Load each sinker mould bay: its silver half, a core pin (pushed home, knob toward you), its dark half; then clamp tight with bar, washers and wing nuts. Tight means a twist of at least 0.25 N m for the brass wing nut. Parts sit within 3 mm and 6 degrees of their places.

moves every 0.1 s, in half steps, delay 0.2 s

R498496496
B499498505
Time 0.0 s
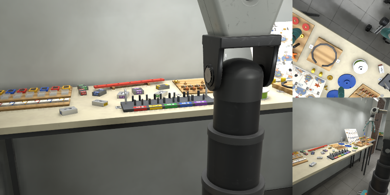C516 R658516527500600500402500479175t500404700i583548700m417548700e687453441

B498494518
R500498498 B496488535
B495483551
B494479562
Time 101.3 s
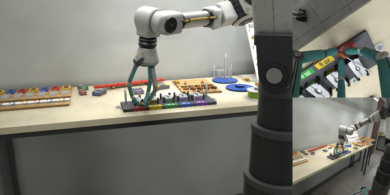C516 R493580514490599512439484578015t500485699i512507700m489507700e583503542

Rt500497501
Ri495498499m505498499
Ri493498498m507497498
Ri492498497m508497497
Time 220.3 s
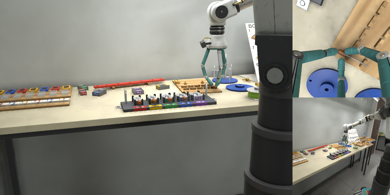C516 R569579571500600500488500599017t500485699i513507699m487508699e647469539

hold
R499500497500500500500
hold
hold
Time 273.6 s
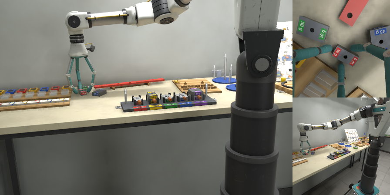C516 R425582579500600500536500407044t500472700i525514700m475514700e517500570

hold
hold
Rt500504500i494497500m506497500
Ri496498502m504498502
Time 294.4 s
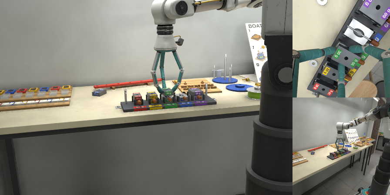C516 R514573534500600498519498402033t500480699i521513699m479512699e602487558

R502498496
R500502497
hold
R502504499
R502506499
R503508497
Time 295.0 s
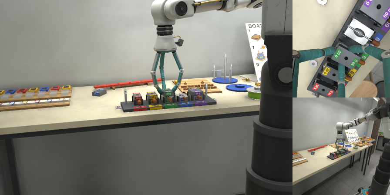C516 R514574534500600498519498402033t500480699i521513699m479512699e602487558

R502508496
R500508497
R500504497
hold
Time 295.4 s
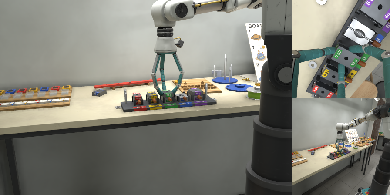C516 R514575534500600498519498402033t500480699i521513699m479512699e602488558

hold
hold
Rt500502499i486496496m514497496
R500498497t500501500i495499499m505499499
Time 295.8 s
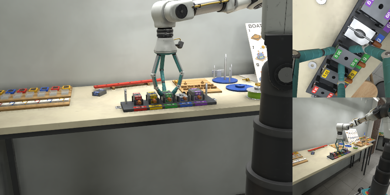C516 R514576534500600498519498402034t500480699i521513699m479512699e602488558

R500496497t500499500i501500500m499500500
R500492497t500499500i501501500m499501500
R500486497t500498500i501501500m499501500
R500478497t500497500i502501500m499501500
R500468497t500497500i502502500m498502500
R499460498500502500500
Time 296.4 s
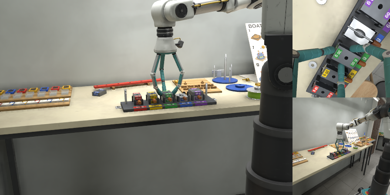C516 R514574534500600498519498402038t500477699i523514700m477513699e602487558

R484458509502506499500t500497500i500500499m500501500
R462460520502510499500t500497500i499499500m501499500
R425472541500518500500
R390482560500526500500m500499500
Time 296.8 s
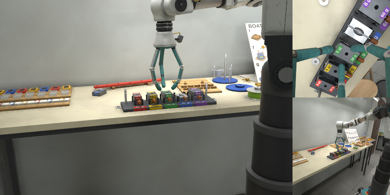C516 R512569536500600499517499401043t500474699i524515699m476515699e600487558

R367492572500534500500
R354496578502538499500
R349498582503540500500
R348498583503540500500
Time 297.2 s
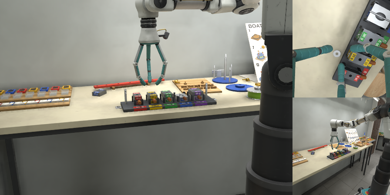C516 R494567546500600498501498400042t500473699i524514700m476514699e585495556

R348500583503538500500
R348504583503538500500e342502454
R351506581503538500500
R356508578504536502500
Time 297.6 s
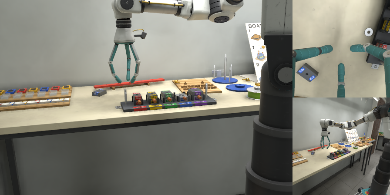C516 R470568559501600498481498402042t500473699i524514700m476514699e561500550

R379506567504532502500
R404504554504526502500
R441502535
R469498519
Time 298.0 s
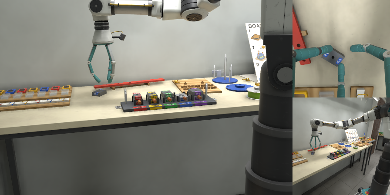C516 R450569570501600498464498407042t500473699i524514700m476514699e537496541

hold
hold
hold
hold
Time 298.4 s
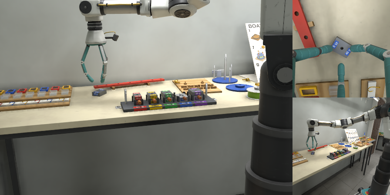C516 R446569573500600499460499408042t500473699i524514700m476514699e531493537

hold
hold
R505496496
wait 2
R505496496
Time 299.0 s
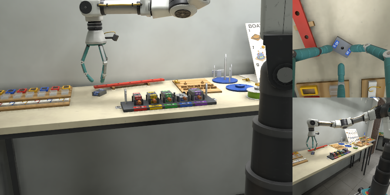C516 R446569573500600499460499408042t500473699i524514700m476514699e531494537

hold
hold
hold
R502514499501502502500t500496500i503501500m497502500
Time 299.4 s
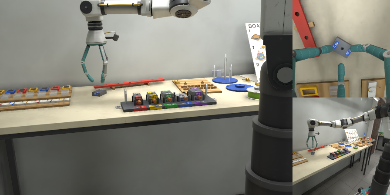C516 R446569573500600499460499408042t500473699i524514700m476514699e532494538

R503532500501504502500t500495500i504502500m496503500
R503548500i504502500
R503554500502504499500m498501500
R503554497
R502548496
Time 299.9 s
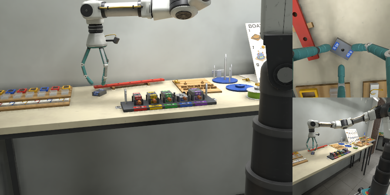C516 R446574574500600499459499409051t500468699i528516700m472516699e531496536

R503532497
R502516496501500502500
R502504496
hold
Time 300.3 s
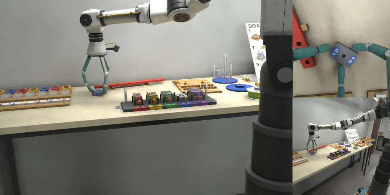C516 R446582574501600500458500409052t500468699i528516700m472516699e529497533

hold
Rt500502501i497498500m502499500
Rt500504501i495497500m504498500
Rt500505500
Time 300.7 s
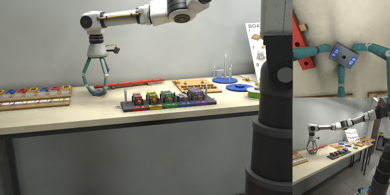C516 R446582574500600500458500409051t500468699i528516700m472516699e529498534

Rt500506500i495497500m504497500
Rt500506500i499500500m504497500
Rt500501500i499499500m501500500
Rt500504498i492496498m507497498
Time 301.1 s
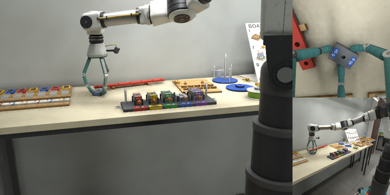C516 R446582574500600500458500409041t500475700i524514700m476513700e529498534

Rt500508497i485491495m513494496
Rt500512496i482490494m517491494
Ri483492495m517491495
Ri483494495
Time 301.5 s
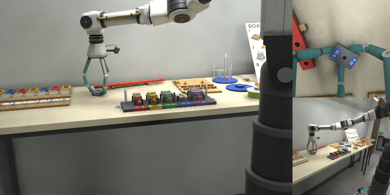C516 R446582574500600500458500409037t500478698i523511699m477513699e529498534

Rt500508498
hold
Rm517493495
hold
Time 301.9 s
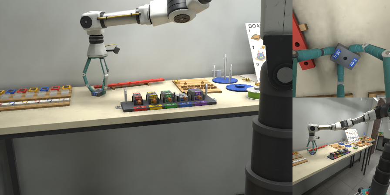C516 R446582574500600500458500409036t500479698i522511699m476512699e529498534

R503492497
R503470497
R508444493i482495495m518494495
R534428481500494500500
R568426468500486500500
R609438452500478500500
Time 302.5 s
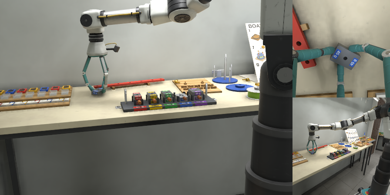C516 R447577573500600500459500409036t500479698i522512699m476512699e532497536

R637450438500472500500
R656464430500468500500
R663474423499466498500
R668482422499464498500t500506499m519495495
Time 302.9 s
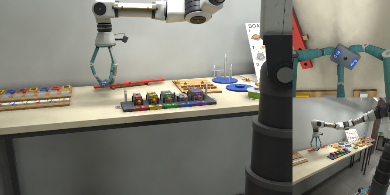C516 R461569567499600501468501405036t500479698i522512699m476512699e556501548

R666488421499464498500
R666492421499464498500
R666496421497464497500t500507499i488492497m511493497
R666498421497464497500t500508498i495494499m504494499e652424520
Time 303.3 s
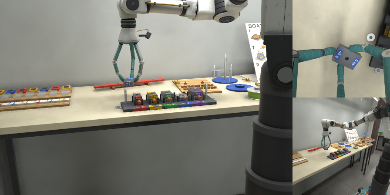C516 R486567556499600502486501401014t500485697i509508695m491509695e582497555

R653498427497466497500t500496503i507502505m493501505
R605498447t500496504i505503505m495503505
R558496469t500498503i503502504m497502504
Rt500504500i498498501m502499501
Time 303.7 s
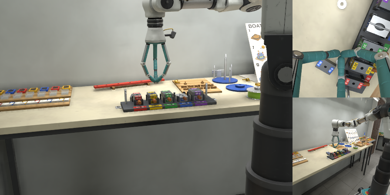C516 R511567545499600501505501400010t500487698i508505697m491505697e603486558

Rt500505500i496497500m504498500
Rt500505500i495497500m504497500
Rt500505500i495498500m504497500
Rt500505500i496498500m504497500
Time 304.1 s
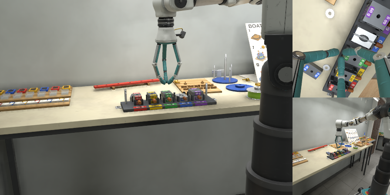C516 R515567542500600500508500400006t500490699i507504700m492505699e605484558

R487498500500502500500t500494500i507504500m495503500
R467498507500504500500t500487500i512507500m490507500
R436498515500510500500t500483500i516509500m485509500
R406498525500514500500t500483500i516509500m484509500
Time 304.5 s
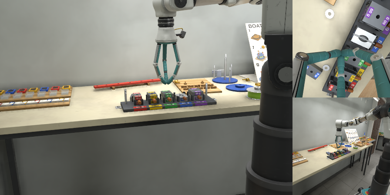C516 R515567542500600500508500400007t500490700i508505700m491505700e604485558

R384498531500518500500t500487500i512507500m488507500
R373498533500518500500
R381504531501518502500
R403512525501514502500
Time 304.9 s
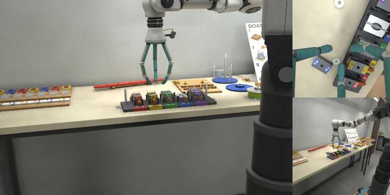C516 R501567547500600500501500400049t500469700i527515700m473515700e589496556

R435514516503510500500
R465510509
R486504502
hold
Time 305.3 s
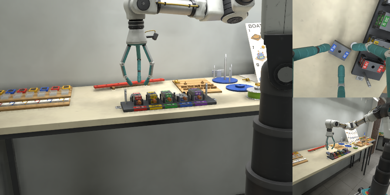C516 R486569551500600500493500400052t500467700i528516700m472516700e577502553

R500498497
hold
hold
hold
R500514497498500501500
